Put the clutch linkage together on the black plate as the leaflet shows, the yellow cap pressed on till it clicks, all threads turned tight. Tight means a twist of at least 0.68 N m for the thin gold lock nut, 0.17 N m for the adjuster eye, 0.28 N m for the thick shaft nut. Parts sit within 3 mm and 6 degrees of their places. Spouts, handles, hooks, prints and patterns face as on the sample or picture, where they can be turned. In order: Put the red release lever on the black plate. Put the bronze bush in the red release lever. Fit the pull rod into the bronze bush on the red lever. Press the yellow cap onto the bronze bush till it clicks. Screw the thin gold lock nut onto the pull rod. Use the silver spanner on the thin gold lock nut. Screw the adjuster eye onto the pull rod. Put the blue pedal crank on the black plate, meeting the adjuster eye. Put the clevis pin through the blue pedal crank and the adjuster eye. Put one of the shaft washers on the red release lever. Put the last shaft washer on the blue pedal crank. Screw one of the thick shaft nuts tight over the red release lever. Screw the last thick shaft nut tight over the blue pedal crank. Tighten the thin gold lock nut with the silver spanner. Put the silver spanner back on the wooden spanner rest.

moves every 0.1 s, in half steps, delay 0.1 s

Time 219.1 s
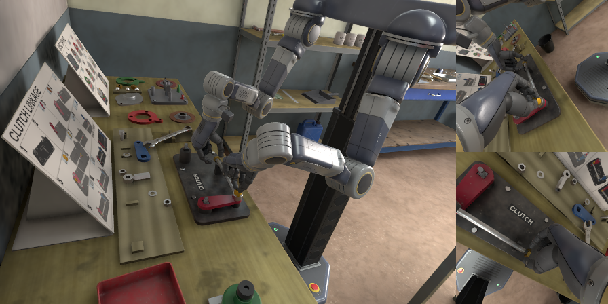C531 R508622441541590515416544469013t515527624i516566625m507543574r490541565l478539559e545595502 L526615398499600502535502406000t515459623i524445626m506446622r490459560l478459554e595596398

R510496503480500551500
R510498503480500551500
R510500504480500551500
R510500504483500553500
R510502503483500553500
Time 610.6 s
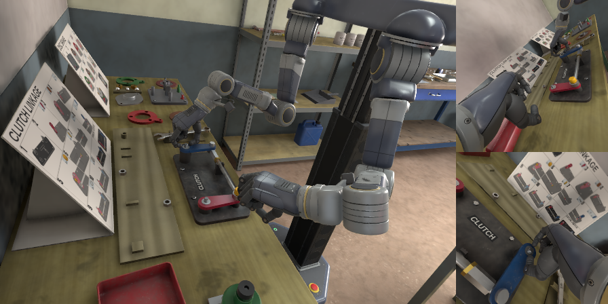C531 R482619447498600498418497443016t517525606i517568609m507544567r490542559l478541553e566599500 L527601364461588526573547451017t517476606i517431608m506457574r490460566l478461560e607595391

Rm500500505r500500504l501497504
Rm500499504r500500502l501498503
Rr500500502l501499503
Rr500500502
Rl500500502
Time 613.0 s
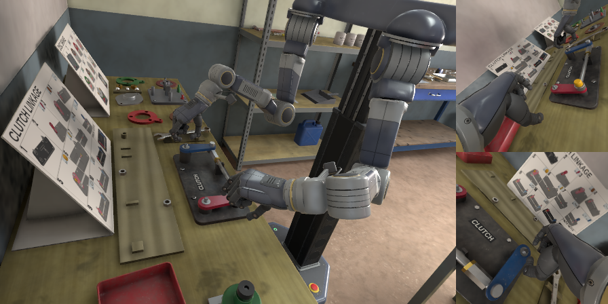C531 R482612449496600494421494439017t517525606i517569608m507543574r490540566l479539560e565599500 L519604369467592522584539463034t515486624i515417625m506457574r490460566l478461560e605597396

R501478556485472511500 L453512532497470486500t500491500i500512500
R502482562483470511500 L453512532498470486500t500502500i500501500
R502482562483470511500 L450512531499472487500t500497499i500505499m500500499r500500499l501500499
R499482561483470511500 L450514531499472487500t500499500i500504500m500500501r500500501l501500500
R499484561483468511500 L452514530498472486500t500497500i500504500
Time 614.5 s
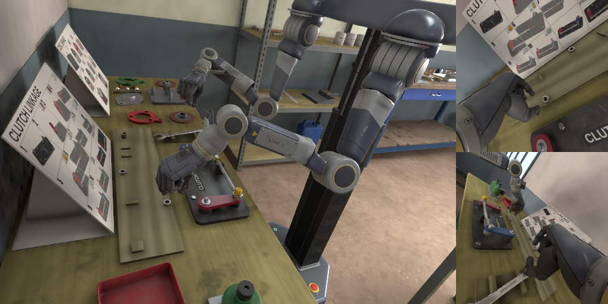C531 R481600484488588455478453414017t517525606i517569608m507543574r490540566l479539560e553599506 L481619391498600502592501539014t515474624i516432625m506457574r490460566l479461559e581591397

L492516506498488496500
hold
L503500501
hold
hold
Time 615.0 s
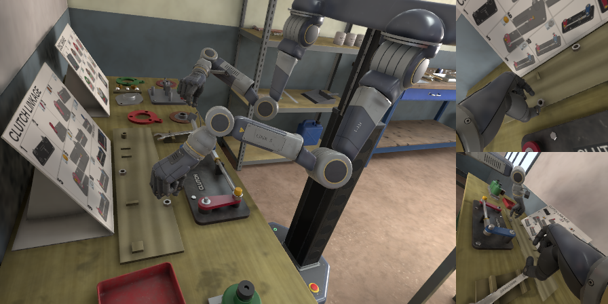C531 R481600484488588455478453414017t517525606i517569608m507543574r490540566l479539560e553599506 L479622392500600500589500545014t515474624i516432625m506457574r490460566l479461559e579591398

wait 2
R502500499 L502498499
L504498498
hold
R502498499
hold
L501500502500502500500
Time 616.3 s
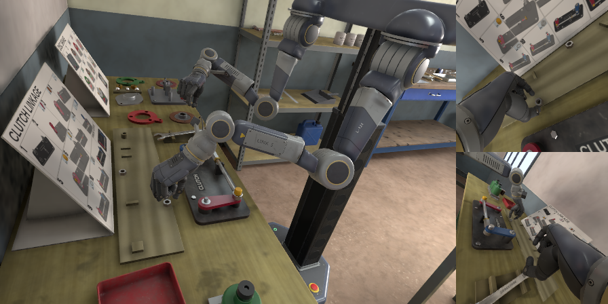C531 R481600484488588455478453414017t517525606i517569608m507543574r490540566l479539560e553599506 L479626392500600500594500534014t515474624i516432625m506457574r490460566l479461559e580591397

L503518501
L503514501
L503508501
L502504499
L502502499i499500500
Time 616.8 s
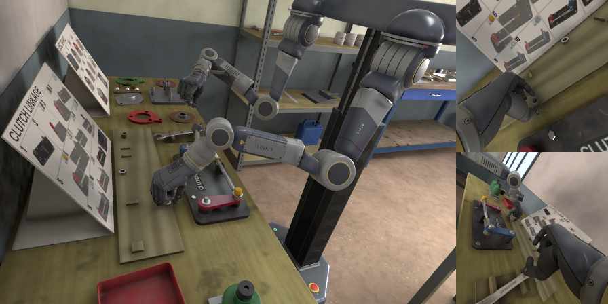C531 R481600484488588455478453414017t517525606i517569608m507543574r490540566l479539560e553599506 L479629392500600500594500533014t515474624i516433625m506457574r490460566l479461559e581592398

hold
R502500499
Lt500495500i500503500
Li500503500
Li500504500
Lt500496500i500504500
Lt500497500i501504500
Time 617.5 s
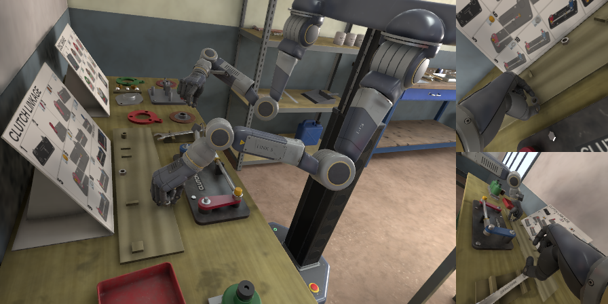C531 R481601484488588455478453414017t517525606i517569608m507543574r490540566l479539560e553599506 L479629392500600500594500533009t515469624i515435625m506457574r490460566l479461559e581592398

Lt500496500i501505500
Lt499501500i500503500
Lt500497499i500505499m500500499r500500499
Lt501492498i501509497m500500497r500500497l500500498
Lt501491497l501500497
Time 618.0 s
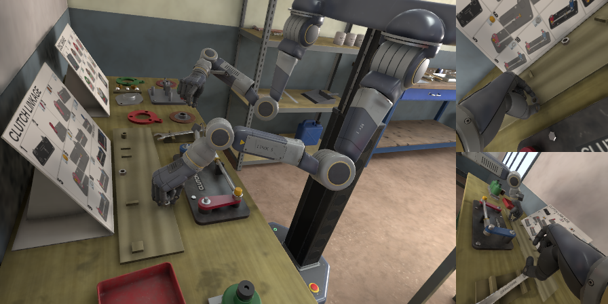C531 R481601484488588455478453414017t517525606i517569608m507543574r490540566l479539560e553599506 L479629392500600500594501533006t515468624i515437626m506457574r490460566l479461559e581592398

Lt501491497i501509497m500500497r500500497
Lm500500497r500500497l501499497
Lm500500497r500500497
Lm500500497r500500497l500500498
Lm500500497r500500497l500500498
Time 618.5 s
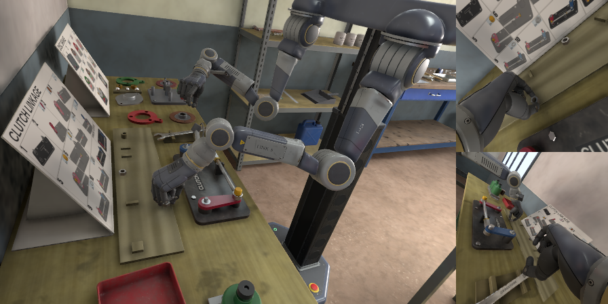C531 R481601484488588455478453414017t517525606i517569608m507543574r490540566l479539560e553599506 L479629392500600500594500533005t515467624i515437625m506456569r490460561l479460555e581592398

hold
Lt500492498m500500497r500499497l500499498
hold
Lm500500497l500499498
hold
Lt501492498m500499498r499499499l500499499
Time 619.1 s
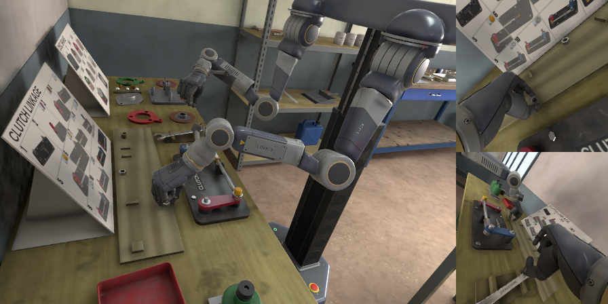C531 R481601484488588455478453414017t517525606i517569608m507543574r490540566l479539560e553599506 L479629392500600500594500533005t515467624i515438625m507456564r490459557l478459552e581592398

hold
hold
L503498501r500498499
L504494500
L504488500
L504478500500498500500
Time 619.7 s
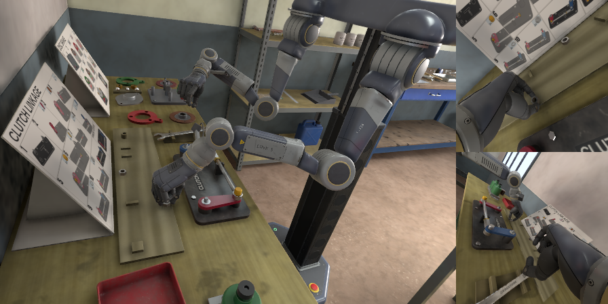C531 R481601484488588455478453414017t517525606i517569608m507543574r490540566l479539560e553599506 L479628392500600500594500533006t515467624i515438625m507455563r490457556l478458551e581592398

L511464500500490500500
L522456500500482500500
L534452499500474500500
L546454496500468500500
L560466495500464500500
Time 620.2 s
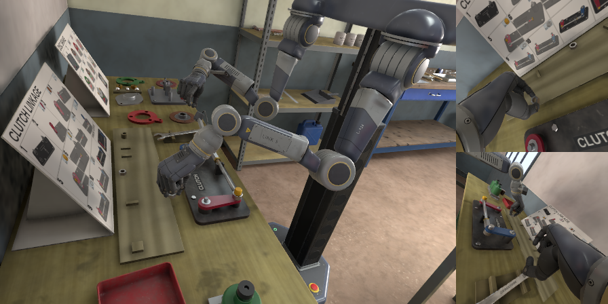C531 R481601484488588455478453414017t517525606i517569608m507543574r490540566l479539560e554599506 L485618391500600500588500548006t515467624i515438625m507455563r490457556l478458551e583593399

L571482493499462498500e532518515
L573494494499464498500e537518517
L567502494500470500500e536518520
L550506497500478500500
L532504498499486498500
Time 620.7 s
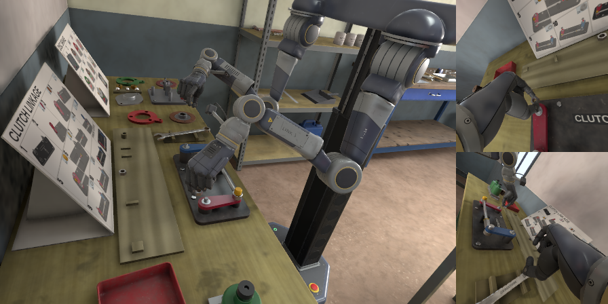C531 R481601484488588455478453414017t517525606i517569608m507543574r490540566l479539560e553599506 L502615390500600500569500573006t515467624i515438625m507455563r490457556l478458551e592598405

L514502498
L504500500
hold
hold
L503502501
L503508503501500502500
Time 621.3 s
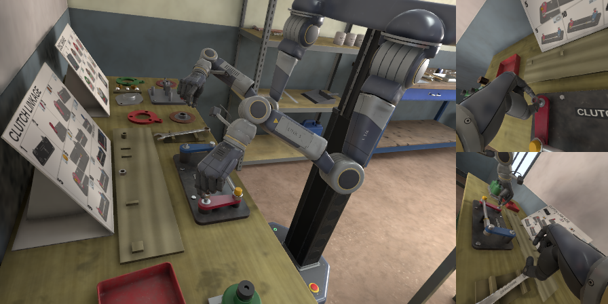C531 R481601484488588455478453414017t517525606i517569608m507543574r490540566l479539560e553599506 L505616390501600500566500575006t515467624i515438625m507455563r490457556l478458551e593598405

L503512503
L503512501
L503508501
L503504501
hold
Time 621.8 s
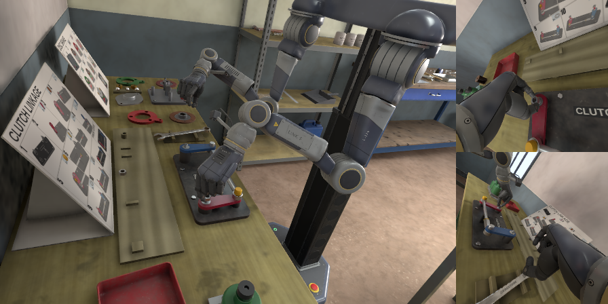C531 R481601484488588455478453414017t517525606i517569608m507543574r490540566l479539560e553599506 L505618390500600500566500575006t515467624i515438625m507455563r490457556l478458551e595599407

hold
hold
L502504499
L502508499
hold
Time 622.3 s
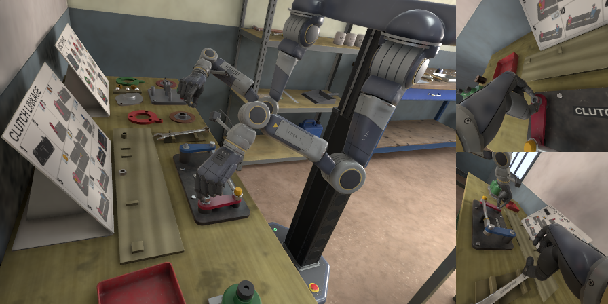C531 R481601484488588455478453414017t517525606i517569608m507543574r490540566l479539560e553599506 L505619390500600500566500575006t516467624i515438625m507455563r490457556l478458551e595599407

L503504501502498499500
hold
hold
L503502501500512500500
L504500500500524500500
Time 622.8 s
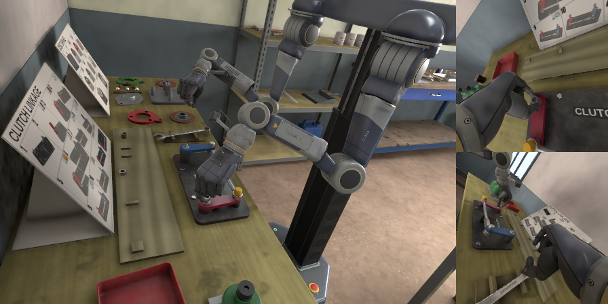C531 R481601484488588455478453414017t517525606i517569608m507543574r490540566l479539560e553599506 L505619390500600500568500573006t516467624i515438625m507455563r490457556l478458551e596599407

L504500500500532500500
L502502499500536500500
L503502501500536500500
L503500501500536500500
L503502501502536499500
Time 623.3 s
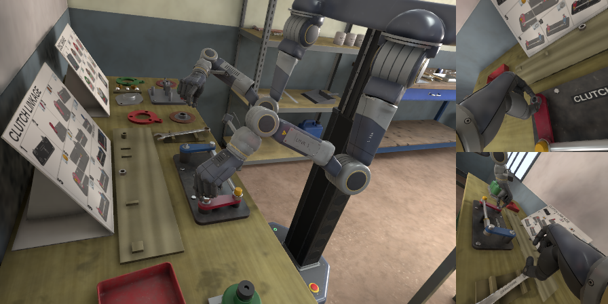C531 R481600484488588455478453414017t517525606i517569608m507543574r490540566l479539560e553599506 L505619390500600500588500548005t516467624i515438625m507455563r490457556l478458551e599600408

L503502501502532499500
L503500501500530500500
L503502501500530500500
L503502501500532500500
L504500500500532500500
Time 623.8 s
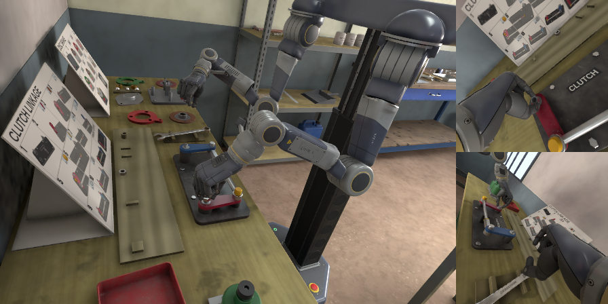C531 R481601484488588455478453414017t517525606i517569608m507543574r490540566l479539560e553599506 L505619390500600500598500520005t516467624i515437625m507455563r490457556l478458551e600600406

L504500500500532500500
L503502501500534500500
L503502501502536499500
L504500500502536499500
L503500501500534500500e493490473
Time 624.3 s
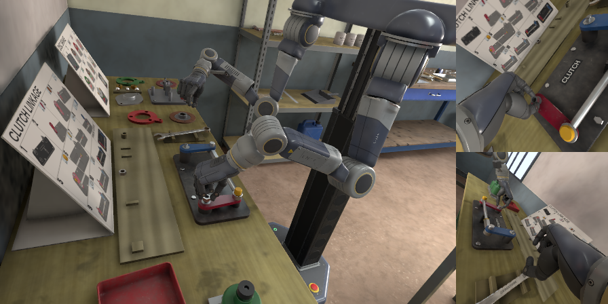C531 R481601484488588455478453414017t517525606i517569608m507543574r490540566l479539560e553599506 L505619390500600501600500491005t516466624i515437625m507455563r490457556l478458551e599599403

L503502501500528500500
L504500500500516500500
hold
hold
Lt499495499i501507499
Lt500498500i501503500
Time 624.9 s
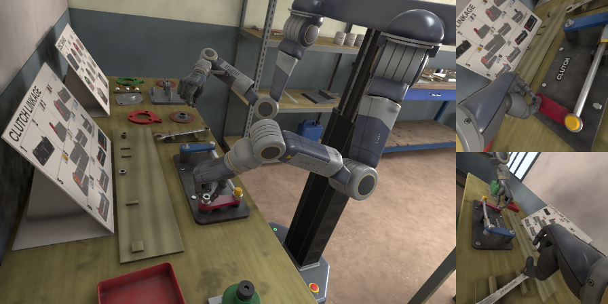C531 R481601484488588455478453414017t517525606i517569608m507543574r490540566l479539560e553599506 L505619390500600500597500474005t516466624i515436626m507455563r490457556l478458551e598597398

L503502501t500501500i500499500
Lt500502500i500498500
Lt500504500i500497500
Li500498500
hold
L502498499500500500500t500503500i500501499m500501505r500501502l500500502
Lm500500506r500502506l500501503
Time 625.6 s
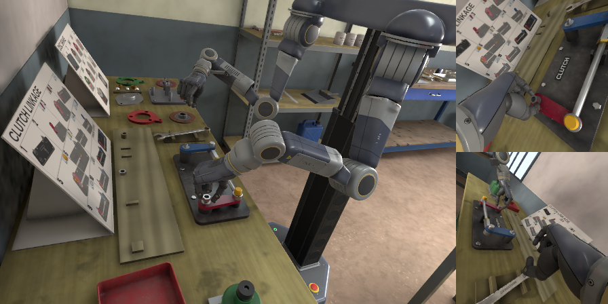C531 R481601484488588455478453414017t517525606i517569608m507543574r490540566l479539560e553599506 L505620390500600500597500474011t516470624i515433626m507455563r490457556l478458551e598597399

Lm500500507r500502504l501503505
Lt500501500m500500506l501502505
L501498502m500501504r500500502
Lm500500502r500500502
Lm500500501l500500502
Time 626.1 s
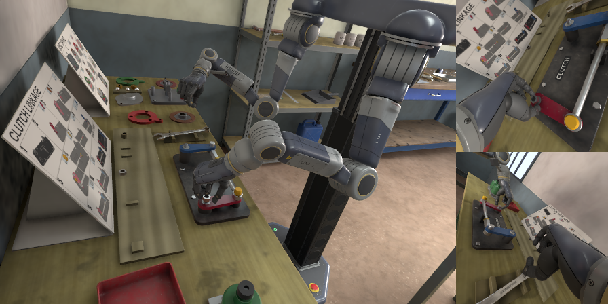C531 R481601484488588455478453414017t517525606i517569608m507543574r490540566l479539560e553599506 L505620390500600501597500474012t516472624i515434625m507456572r490459561l479461557e598597398

L503498501t500501500m499500501r500500502
L500500494m499500502r500500502
L494502481r500500502
L499502477498500501500m500500501r500500502l501500501
L514500488
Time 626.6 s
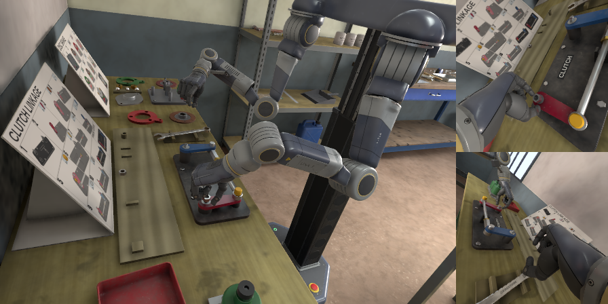C531 R481601484488588455478453414017t517525606i517569608m507543574r490540566l479539560e553599506 L504620387500600500597500474013t515473624i515434625m506457574r490459564l479461559e598597397

L523500504r500501501
L521500520r500501501
L516500528
L511500537
L502500536i502508499
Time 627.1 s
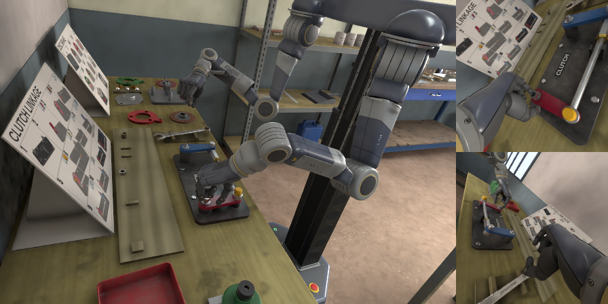C531 R481601484488588455478453414017t517525606i517569608m507543574r490540566l479539560e553599506 L508620390500600500597500475017t515473624i514426626m506457574r490460566l479461560e601599401

L491500525i502510499
L480500515i501507499
L474500504i500501500
L474500495i499499500
L482500483
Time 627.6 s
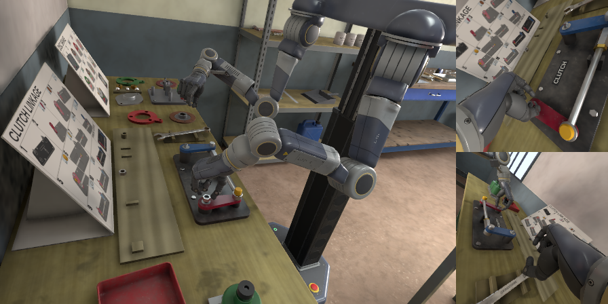C531 R481601484488588455478453414017t517525606i517569608m507543574r490540566l479539560e553599506 L503620393501600500597499474013t516474624i516435625m506457574r490460566l479461560e597597399

L490498476t499499500
L494498470t496497500
L502500467t492495499i500499500
L513500473t491492499
L525500488t495493499
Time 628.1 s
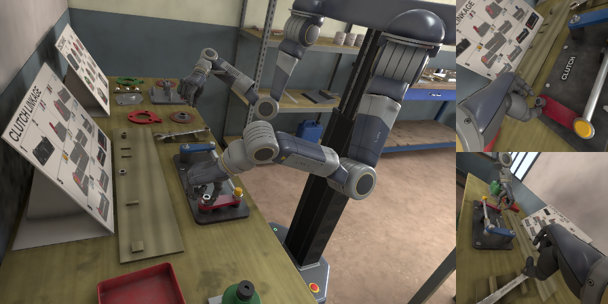C531 R481601484488588455478453414017t517525606i517569608m507543574r490540566l479539560e553599506 L502620387500600500597500474013t514473624i515434625m506457574r490460566l479461560e596596396

L531498496t500499500
L528496506t502501500
L520498518
L513500527i500501500
L511502537t501501500
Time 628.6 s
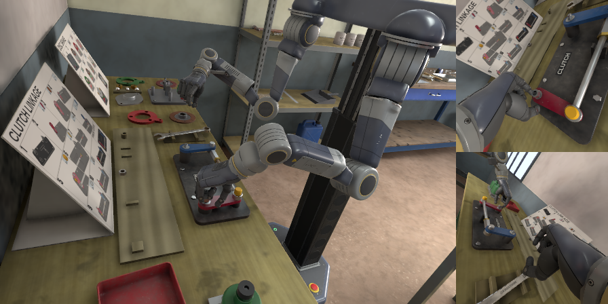C531 R481601484488588455478453414017t517525606i517569608m507543574r490540566l479539560e553599506 L508620388499600499597500475016t514472624i514427626m506457574r490460566l479461560e600598401

L504500537i501508499
L491500525i502511499
L480498515i501509499
L474500504i500502500
L474500495i500498500
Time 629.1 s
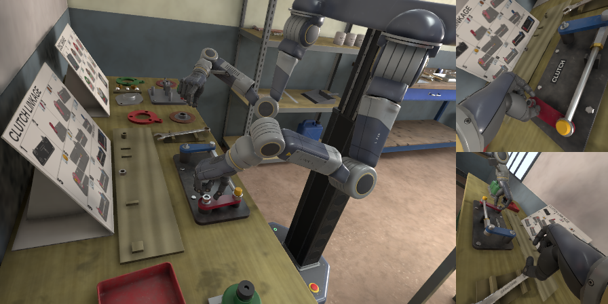C531 R481600484488588455478453414017t517525606i517569608m507543574r490540566l479539560e553599506 L504620394500600500597500474011t515473624i516436625m506457574r490460566l479461560e598598400

L482500483
L490498476
L494498470t496497499e494490479
L502500469t493495499
L514500475t492492499i499499500
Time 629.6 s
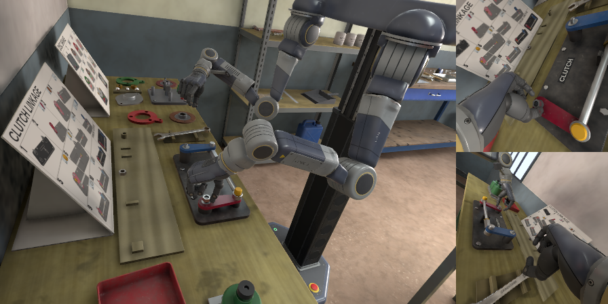C531 R481600484488588455478453414017t517525606i517569608m507543574r490540566l479539560e553599506 L502620389501600500597499474018t518478625i516434625m506457574r490460566l479461560e596596396

L523500486
L529498497t500499500
L528496506t502501500
L522498517t502502500
L515500526i500501500
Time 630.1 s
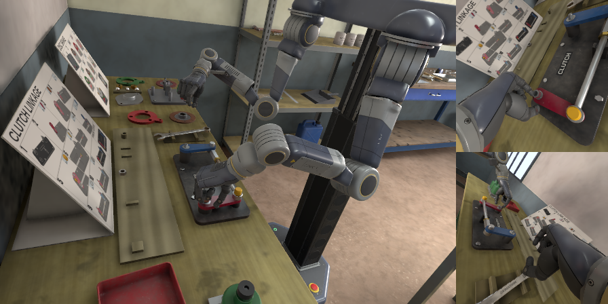C531 R481600484488588455478453414017t517525606i517569608m507543574r490540566l479539560e553599506 L507620387500600499597500475015t514472624i514429626m506457574r490460566l479461560e600598399

L510500535
L502500536i502509499
L491500525i502511499
L480500515i501509499
L473500507i500502500
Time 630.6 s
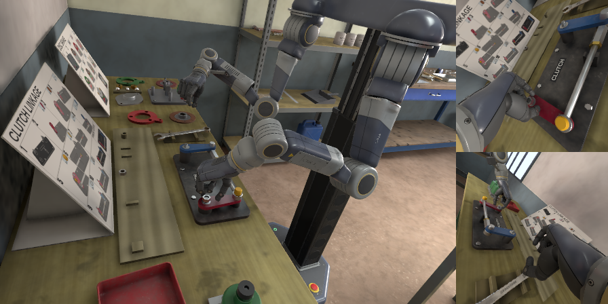C531 R481600484488588455478453414017t517525606i517569608m507543574r490540566l479539560e554599506 L506620394500600500597500474012t515473624i516435625m506457574r490460566l479461560e599598400

L474500495i499498500
L482500483
L490498476
L494498470t496497500i500499500
L502500467t493495499
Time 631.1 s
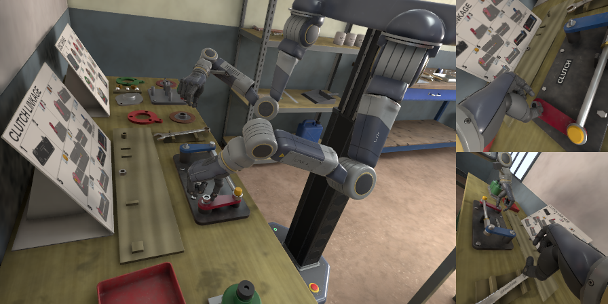C531 R481600484488588455478453414017t517525606i517569608m507543574r490540566l479539560e553599506 L502620391501600500597499474018t521478625i515434625m506457574r490460566l479461560e596596397

L514500475t493492499
L525500488t496494499
L531498496t500499500
L528496506t502501500
L520498518
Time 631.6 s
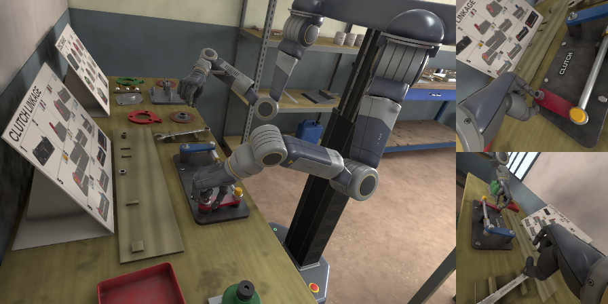C531 R481600484488588455478453414017t517525606i517569608m507543574r490540566l479539560e553599506 L507620387500600500597500474013t514472624i515432625m506457574r490460566l479461560e599598399

L513500527
L511500537
L503500538i501508499
L491500525i502511498
L480500515i501509499
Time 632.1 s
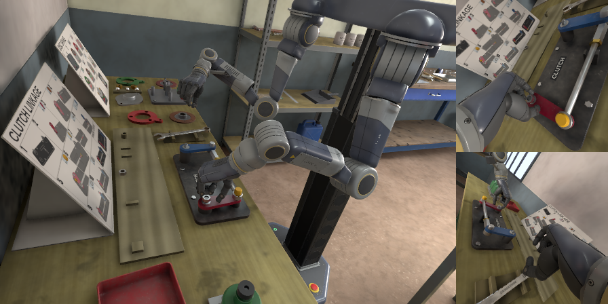C531 R481600484488588455478453414017t517525606i517569608m507543574r490540566l479539560e553599506 L507620393500600500597500474013t515473624i515433625m506457574r490460566l479461560e600599402

L473500507i500502500
L474500495i500498500
L482500483i499497500
L490498476t499500500
L493498468
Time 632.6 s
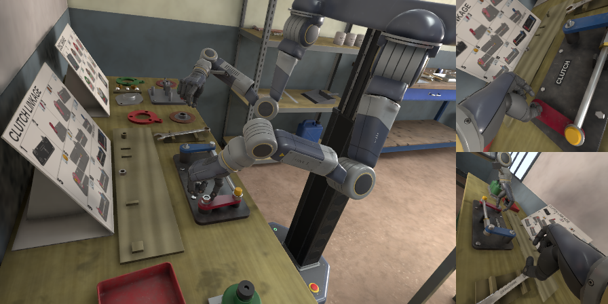C531 R481601484488588455478453414017t517525606i517569608m507543574r490540566l479539560e553599506 L502621392501600500597499474016t520476625i515434625m506457574r490460566l479461560e596597398

L502500467t492496500
L513500473t491493499
L519500488t495494499
Lt500499500
L505496502t502501500
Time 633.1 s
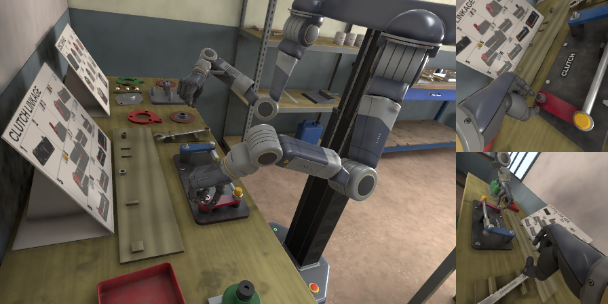C531 R481601484488588455478453414017t517525606i517569608m507543574r490540566l479539560e553599506 L504621386500600500597500474012t512472624i515434625m506457574r490460566l479461560e597597397

hold
hold
L513500499e510500498
L524498501
L526498511
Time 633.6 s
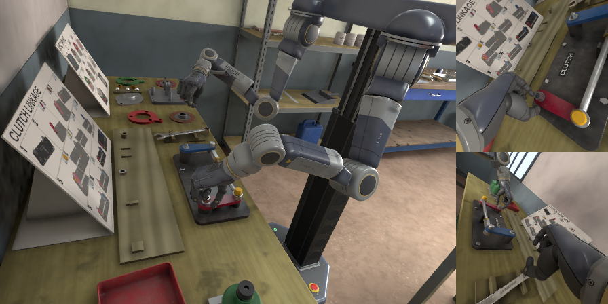C531 R481601484488588455478453414017t517525606i517569608m507543574r490540566l479539560e553599506 L506621386500600500597500474013t514473624i515434625m506457574r490460566l479461560e599597398

L518500523
L511500532
L507502538i501506499
L498500531i502510499
L484498519i502510499
